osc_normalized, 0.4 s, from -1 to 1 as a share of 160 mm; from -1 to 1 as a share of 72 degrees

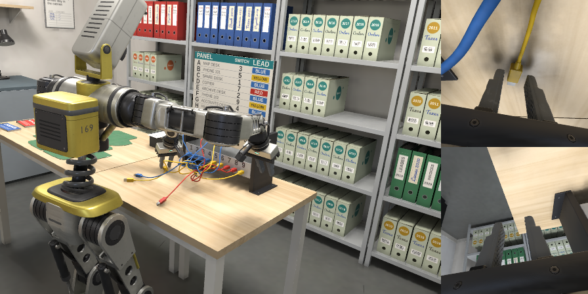R 361 -485 186, 49 -9 -87, 17 98 0, 29. L 519 78 26, 19 33 -92, -86 50 0, 29. Base. Camera -805 -940 647, 84 46 -30, 50 -86 7

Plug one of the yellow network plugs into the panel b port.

[0.000, 0.000, 0.000, 0.000, 0.000, 0.000, 0.48, -0.001, 0.004, -0.032, -0.006, -0.001, 0.000, 1.00, 0.000, 0.000, 0.000]
